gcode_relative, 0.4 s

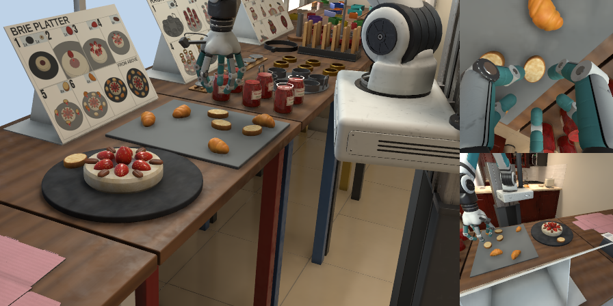R 466 -355 958, 0 0 -100, -49 -87 0, 59, tips 0 -38 146, 36 -12 147, 22 30 147, -22 30 147, -36 -12 147. Camera 211 1123 1413, 13 -91 -40, -99 -16 4

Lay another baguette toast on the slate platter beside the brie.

G91 G1 X0.1 Y2.4 Z-36.1 A0.0 B0.1 C-1.3 S58.8
